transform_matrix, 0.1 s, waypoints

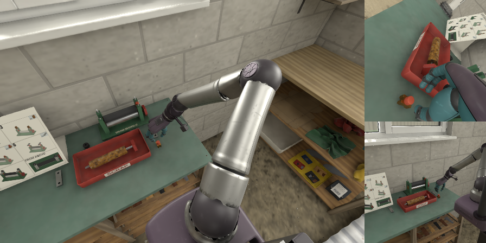R 495 -7 83, 14 5 -99, 5 100 6, 32, tips 15 23 124, 24 70 125, 6 70 125, -10 40 66, -21 39 60. Base. Camera 9 116 803, 55 -30 -78, -47 -88 0
matrix: -0.988 0.054 0.142 0.495 0.061 0.997 0.049 -0.007 -0.139 0.057 -0.989 0.083; gripper: 0.032; thumb: 0.015 0.023 0.124; index: 0.024 0.070 0.125; middle: 0.006 0.070 0.125; ring: -0.010 0.040 0.066; little: -0.021 0.039 0.060
base: 0.000 0.000 0.000

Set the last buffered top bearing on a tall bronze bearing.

matrix: -0.988 0.053 0.145 0.494 0.060 0.997 0.049 -0.006 -0.142 0.057 -0.988 0.066; middle: 0.006 0.071 0.126
base: 0.000 0.000 0.001
